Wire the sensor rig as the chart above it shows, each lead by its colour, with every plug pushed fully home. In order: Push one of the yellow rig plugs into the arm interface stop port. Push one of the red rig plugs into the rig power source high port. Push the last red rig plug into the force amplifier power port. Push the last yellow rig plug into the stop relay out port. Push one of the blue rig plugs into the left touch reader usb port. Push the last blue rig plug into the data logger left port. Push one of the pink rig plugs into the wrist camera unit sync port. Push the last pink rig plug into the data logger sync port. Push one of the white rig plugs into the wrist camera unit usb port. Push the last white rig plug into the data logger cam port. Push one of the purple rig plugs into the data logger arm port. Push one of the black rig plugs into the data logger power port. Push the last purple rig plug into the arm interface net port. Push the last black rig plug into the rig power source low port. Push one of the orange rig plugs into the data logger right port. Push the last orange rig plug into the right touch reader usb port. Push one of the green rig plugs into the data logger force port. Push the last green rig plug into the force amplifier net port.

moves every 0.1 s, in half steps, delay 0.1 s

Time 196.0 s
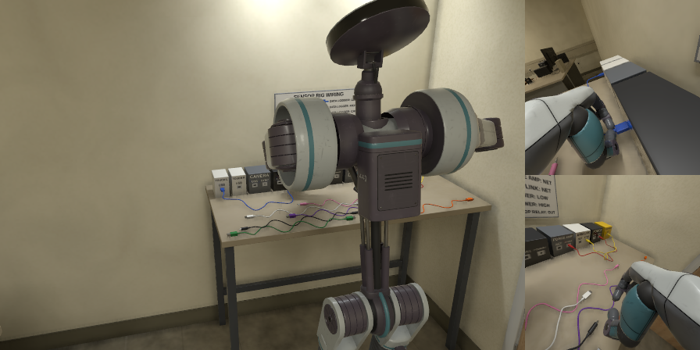C521 R605679654487597522586500551008t524538632i526577635m509554592e700610614 L535698719488596524597507523000t524454633i527433636m509444578e515623615

Rt500500501i500501500m500500501 Lt500504500i499496500
R499500502500498500500t500499501m500500502 Lt500506500i499491500m500501504
R488504508500492500500 L498496499t501509500i499490499m500502509e493492502
R476510516500482500500 L498488499t501508500i499491499m500502509
R461516524500474500500 L497474497t500504500m500501509
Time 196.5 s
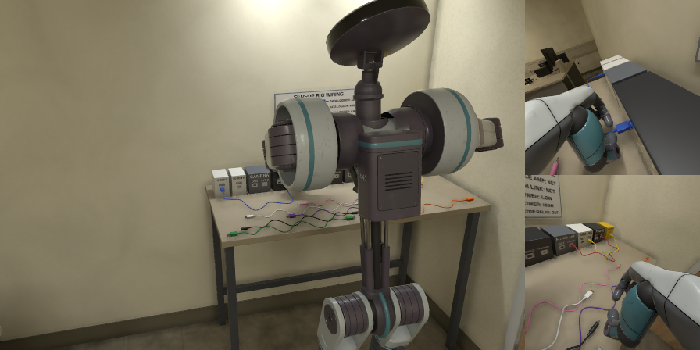C521 R604679655486597522584500554008t524538633i526578635m509554593e700610614 L535697718488596524597507522007t524462633i526423635m509446584e515622615

R454518529500468500500 L496464489t500501500m500500506
R450518531502464501500 L485462466501502498500
R449516532502462501500e488494511 L467466440501506498500m500499502
R444516531502462501500e487492512 L443474425500508497500e362504471
R443512533502462501500e487494512 L425478425497510497500e360498464
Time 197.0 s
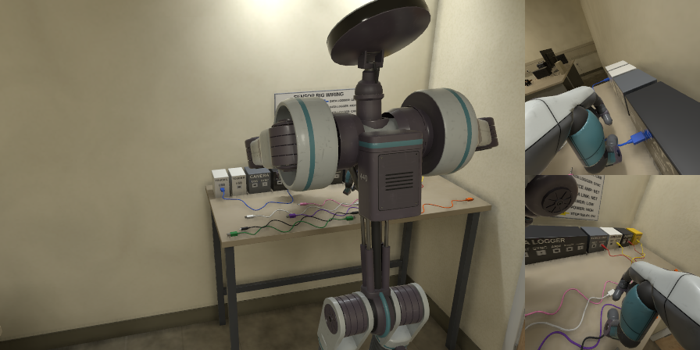C521 R591684663481597516564500576008t524538634i526578635m509554593e696610617 L531689710489596525598506520011t524464633i526420635m509446592e499621613

R446514532500462503500e488496511 L405486439497510497500e366494456
R449516532500462503500e488498511 L397490454497512497500e375492453
R449512535500462503500e487496512 L392488463498512496500e381486448
R446510535502462501500e484496513 L395486460498512496500e386484442
R444510534502462501500e483496514 L396486452498512496500e390484434
